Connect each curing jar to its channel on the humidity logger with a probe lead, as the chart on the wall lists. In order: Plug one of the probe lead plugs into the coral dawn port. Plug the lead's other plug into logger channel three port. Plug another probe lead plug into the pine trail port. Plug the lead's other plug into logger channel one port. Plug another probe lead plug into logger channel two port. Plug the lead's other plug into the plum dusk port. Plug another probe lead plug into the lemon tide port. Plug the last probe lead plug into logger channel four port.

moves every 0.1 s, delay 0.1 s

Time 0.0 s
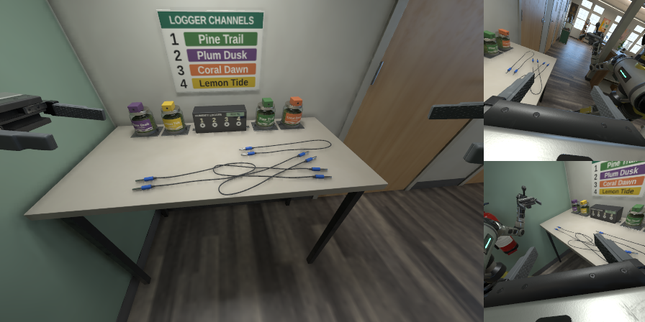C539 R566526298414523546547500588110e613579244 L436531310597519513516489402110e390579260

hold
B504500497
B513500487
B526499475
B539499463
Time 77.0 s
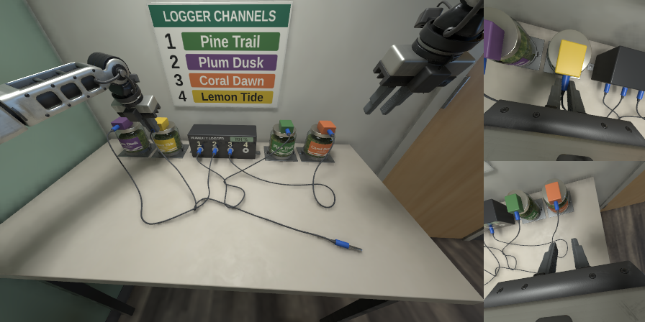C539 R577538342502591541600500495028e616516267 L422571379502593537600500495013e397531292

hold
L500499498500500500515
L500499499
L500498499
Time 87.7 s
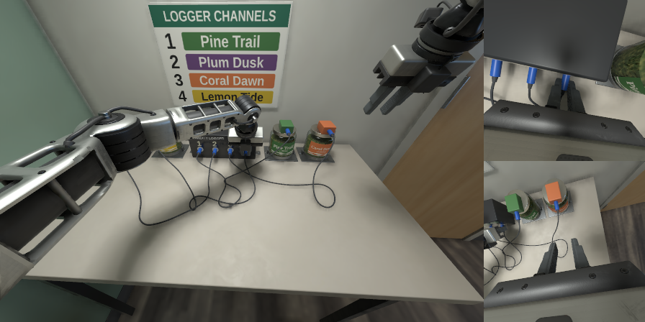C539 R577538342502591541600500495028e616516267 L503594375502593538600500495013e447539309

hold
hold
L500498498500500500515
L500498499
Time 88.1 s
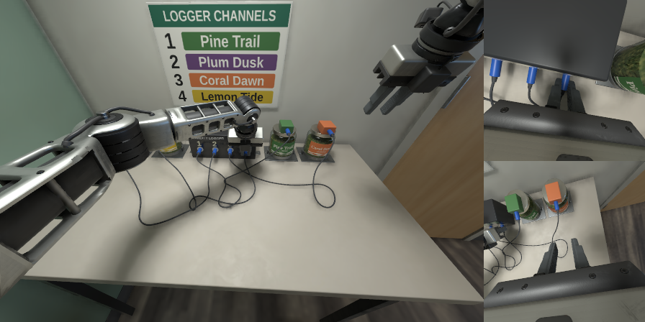C539 R577538342502591541600500495028e616516267 L503594375502592538600500495015e446539309

hold
L500498500
L500490494
L499480486
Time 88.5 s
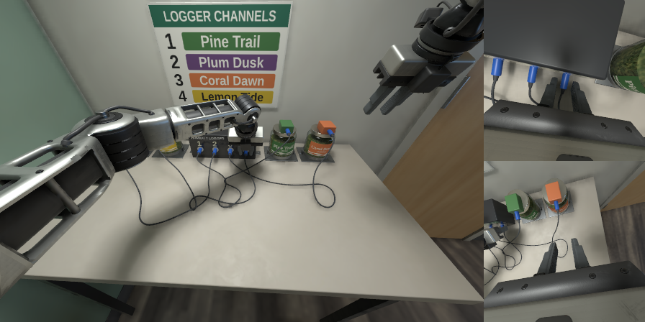C539 R577538342502591541600500495028e616516267 L504592375502592538600500495028e446538310

L498473475
L498471466
L498471459
L498472456
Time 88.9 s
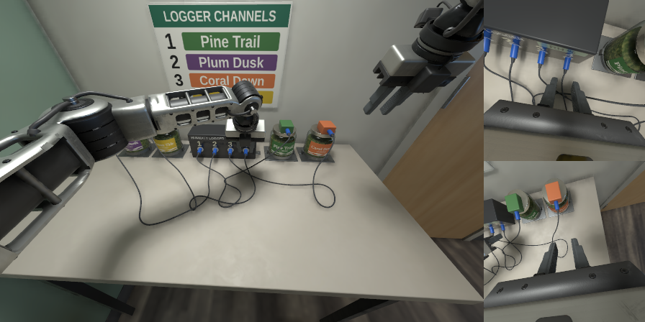C539 R577538342502591541600500495028e616516267 L503581363502592539600500495028e438533310

L499474456
L499477458
L499482466
L498486476
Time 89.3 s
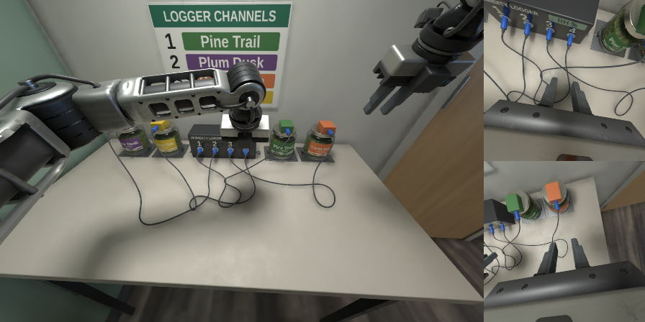C539 R577538342502591541600500495028e616516267 L502570345502592539600500495028e431527308

L499493487
L500498495
hold
hold
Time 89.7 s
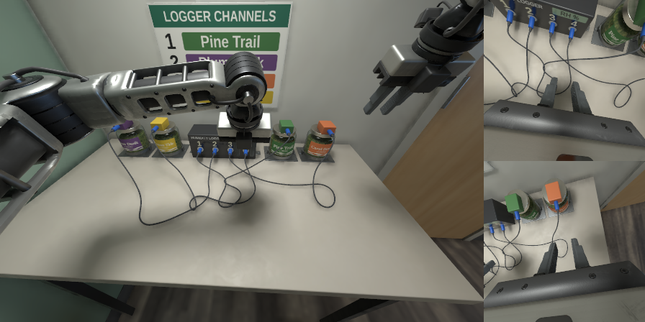C539 R577538342502591541600500495028e616516267 L502567340502592539600500495028e430525308

hold
hold
hold
hold
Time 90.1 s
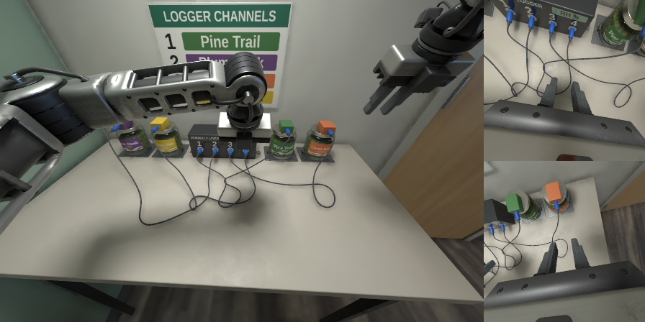C539 R577538342502591541600500495028e616516267 L502568340502592538600500495028e430525308

hold
hold
hold
hold
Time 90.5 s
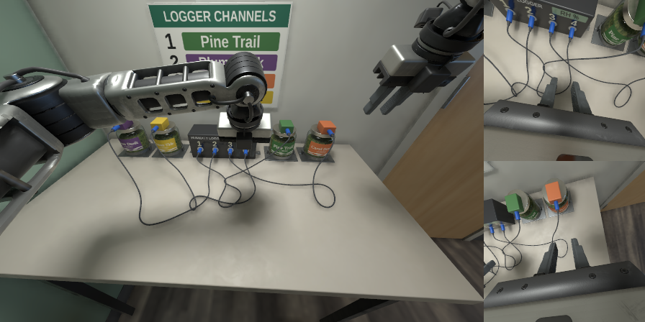C539 R577538342502591541600500495028e616516267 L502568340502592538600500495028e430525308

done
